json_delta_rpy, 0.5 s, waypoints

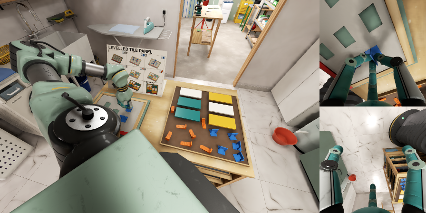R 345 -476 267, 0 0 -100, 0 100 0, 142, tips 0 -82 147, 71 41 147, -71 41 147. L 246 566 55, 1 4 -100, 82 57 3, 6, tips 0 13 148, 8 -6 147, -9 -6 146. Base. Head 50 50. Camera 73 59 642, 42 49 -77, 76 -65 0

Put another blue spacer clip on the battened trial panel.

{"right": {"position": {"x": 0.2, "y": -0.5, "z": -0.2}, "rotation": {"roll": 0.0, "pitch": -0.1, "yaw": 0.0}}, "left": {"position": {"x": -0.1, "y": -0.2, "z": 2.8}, "grip": 0.14, "thumb": {"thumb_x": 0.0, "thumb_y": 6.1, "thumb_z": -1.0}, "index": {"index_x": 7.5, "index_y": -3.9, "index_z": 0.0}, "middle": {"middle_x": -6.1, "middle_y": -3.5, "middle_z": 0.0}}, "head": {"pan": -0.1, "tilt": 0.0}}
